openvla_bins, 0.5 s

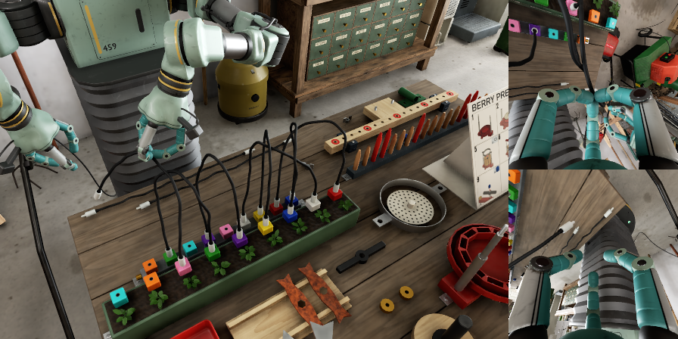R -421 -25 829, 16 47 87, -66 -60 45, 37, tips 0 -27 146, 23 13 146, -23 13 146. L -208 -25 740, -40 80 45, -23 39 -89, 3, tips 0 11 133, 6 -5 132, -8 -6 133. Base. Camera 802, 0 -72 -70

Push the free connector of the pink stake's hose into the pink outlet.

151 144 121 104 138 172 67 128 128 128 128 128 128 128 128 128 128 128 128 128 128 128 0 128 128 128 128 128 128 128 128 128 128 128 128
